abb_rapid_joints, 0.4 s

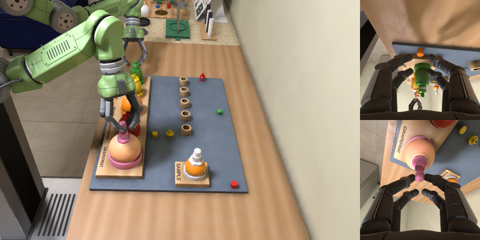R joints -11 -42 79 82 37 -144 29, 421 -215 1037, 17 -30 -94, 87 50 0, 15, tips 18 -15 146, 18 15 146, -18 11 145, -18 -11 145. L joints 39 -21 63 54 95 -152 -141, 396 297 928, 5 -57 -82, 100 8 0, 30, tips 18 23 147, 18 -23 146, -18 -23 147, -18 23 147. Torso joints 806. Base. Camera 519 -843 1604, 6 76 -65, 100 -3 6
T_ROB_R: MoveAbsJ [-10.8,-42.4,79.5,82.3,36.9,-144.2,29.3], vmax, fine, tool0;
T_ROB_R: g_MoveTo 14.9;
T_ROB_R: Set_thumb [18.2,-15.5,146.4];
T_ROB_R: Set_index [18.4,15.4,146.3];
T_ROB_R: Set_middle [-18.4,11.0,145.3];
T_ROB_R: Set_ring [-18.4,-10.5,144.5];
T_ROB_L: MoveAbsJ [38.7,-20.8,63.1,54.4,95.4,-152.5,-141.3], vmax, fine, tool0;
T_ROB_L: g_MoveTo 29.9;
T_ROB_L: Set_thumb [18.5,22.9,146.8];
T_ROB_L: Set_index [18.4,-23.0,146.3];
T_ROB_L: Set_middle [-18.4,-22.6,146.8];
T_ROB_L: Set_ring [-18.4,22.8,146.7];
Set_torso [806.1];
Set_base [0.0,0.0,0.0];

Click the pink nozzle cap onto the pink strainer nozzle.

T_ROB_R: MoveAbsJ [-10.8,-41.8,76.3,83.1,34.6,-140.9,27.4], vmax, fine, tool0;
T_ROB_R: g_MoveTo 0.0;
T_ROB_R: Set_thumb [18.2,-12.2,145.2];
T_ROB_R: Set_index [18.4,10.7,144.9];
T_ROB_R: Set_middle [-18.4,10.7,144.9];
T_ROB_R: Set_ring [-18.4,-10.8,144.7];
T_ROB_L: g_MoveTo 29.7;
T_ROB_L: Set_thumb [18.5,22.5,146.8];
T_ROB_L: Set_index [18.4,-23.1,146.3];
T_ROB_L: Set_middle [-18.4,-22.1,146.8];
T_ROB_L: Set_ring [-18.4,22.4,146.7];
